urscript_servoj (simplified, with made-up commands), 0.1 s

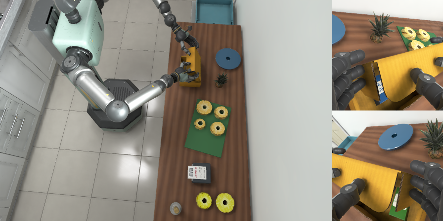R joints 101 48 -121 105 -3 -10 -151, 685 -80 174, 64 62 -45, 52 -78 -35, 63, tips 0 -41 145, 23 39 147, 0 39 147, -23 39 147. L joints 99 47 -119 105 -4 -11 -151, 685 69 173, 64 -62 -45, -52 -78 34, 63, tips 0 41 145, 23 -39 146, 0 -40 146, -23 -39 147. Torso joints 677. Base. Camera 574 -806 1333, -3 36 -93, 100 5 -1
right: servoj([1.7554, 0.8339, -2.1176, 1.8375, -0.0454, -0.1775, -2.6388])
right: rq_move(128)
right: set_thumb([0.000, -0.041, 0.145])
right: set_index([0.023, 0.039, 0.147])
right: set_middle([0.000, 0.039, 0.147])
right: set_ring([-0.023, 0.039, 0.147])
left: servoj([1.7296, 0.8176, -2.0803, 1.8351, -0.0651, -0.1975, -2.6437])
left: rq_move(127)
left: set_thumb([0.000, 0.041, 0.145])
left: set_index([0.023, -0.039, 0.146])
left: set_middle([0.000, -0.040, 0.146])
left: set_ring([-0.023, -0.039, 0.147])
set_torso([0.677])
set_base([0.000, 0.000, 0.0000])

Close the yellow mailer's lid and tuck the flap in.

right: servoj([1.8013, 0.7782, -2.1330, 1.8739, -0.1625, -0.2825, -2.6381])
right: rq_move(129)
right: set_thumb([0.000, -0.042, 0.145])
right: set_middle([0.000, 0.038, 0.147])
right: set_ring([-0.023, 0.037, 0.147])
left: servoj([1.7754, 0.7548, -2.0955, 1.8585, -0.1866, -0.2857, -2.6379])
left: rq_move(126)
left: set_thumb([0.000, 0.043, 0.145])
left: set_middle([0.000, -0.039, 0.147])
left: set_ring([-0.023, -0.038, 0.146])
set_base([0.000, 0.000, 0.0004])
